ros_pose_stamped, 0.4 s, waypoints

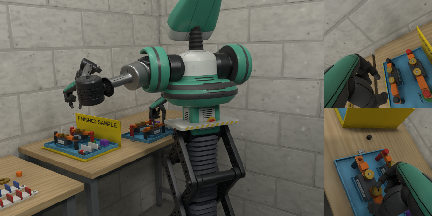R 344 65 91, -4 -8 -100, 41 91 -9, 20, tips 15 21 124, 16 68 124, 6 43 74, -10 40 66, -21 39 60. L 309 502 225, 0 0 -100, -71 -71 0, 17, tips 15 -24 124, 15 -69 125, 7 -44 74, -10 -40 66, -22 -39 59. Base. Camera -1193 642 502, 91 -36 -20, -37 -93 -3
right_pose: {position: {x: 0.3436, y: 0.0649, z: 0.0912}, orientation: {x: -0.211, y: -0.976, z: 0.045, w: 0.011}}
right_gripper: {position: 0.0197}
right_thumb: {thumb_x: 0.0149, thumb_y: 0.0209, thumb_z: 0.1240}
right_index: {index_x: 0.0157, index_y: 0.0681, index_z: 0.1240}
right_middle: {middle_x: 0.0063, middle_y: 0.0432, middle_z: 0.0740}
right_ring: {ring_x: -0.0098, ring_y: 0.0399, ring_z: 0.0657}
right_little: {little_x: -0.0214, little_y: 0.0390, little_z: 0.0597}
left_pose: {position: {x: 0.3095, y: 0.5022, z: 0.2249}, orientation: {x: 0.924, y: -0.383, z: 0.000, w: 0.002}}
left_gripper: {position: 0.0173}
left_thumb: {thumb_x: 0.0154, thumb_y: -0.0240, thumb_z: 0.1244}
left_index: {index_x: 0.0150, index_y: -0.0690, index_z: 0.1252}
left_middle: {middle_x: 0.0065, middle_y: -0.0436, middle_z: 0.0741}
left_ring: {ring_x: -0.0098, ring_y: -0.0404, ring_z: 0.0662}
left_little: {little_x: -0.0215, little_y: -0.0392, little_z: 0.0592}
base: {forward: 0.0000, left: 0.0000, turn_left: 0.000}

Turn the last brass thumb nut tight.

right_pose: {position: {x: 0.3426, y: 0.0678, z: 0.0836}, orientation: {x: -0.607, y: -0.793, z: 0.039, w: 0.033}}
right_gripper: {position: 0.0220}
right_thumb: {thumb_x: 0.0151, thumb_y: 0.0208, thumb_z: 0.1241}
right_index: {index_x: 0.0147, index_y: 0.0730, index_z: 0.1257}
right_middle: {middle_x: 0.0060, middle_y: 0.0435, middle_z: 0.0737}
right_ring: {ring_x: -0.0098, ring_y: 0.0399, ring_z: 0.0658}
right_little: {little_x: -0.0212, little_y: 0.0390, little_z: 0.0597}
left_pose: {position: {x: 0.3105, y: 0.5022, z: 0.2249}, orientation: {x: 0.924, y: -0.383, z: 0.000, w: 0.002}}
left_gripper: {position: 0.0174}
left_thumb: {thumb_x: 0.0154, thumb_y: -0.0241, thumb_z: 0.1244}
left_index: {index_x: 0.0146, index_y: -0.0692, index_z: 0.1258}
left_middle: {middle_x: 0.0057, middle_y: -0.0436, middle_z: 0.0740}
left_ring: {ring_x: -0.0098, ring_y: -0.0404, ring_z: 0.0664}
left_little: {little_x: -0.0213, little_y: -0.0392, little_z: 0.0592}
base: {forward: 0.0001, left: -0.0001, turn_left: 0.000}
